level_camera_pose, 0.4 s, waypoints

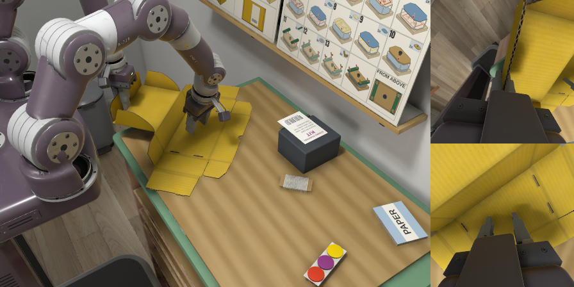R -100 772 948, -24 95 21, 64 -1 77, 43. L -309 721 996, 1 100 1, 95 0 -30, 7. Base. Camera 814, -4 67 74, 100 6 0
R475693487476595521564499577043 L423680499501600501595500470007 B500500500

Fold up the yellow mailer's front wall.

R475693484476593527573499568043 L421680484500600500600500493000
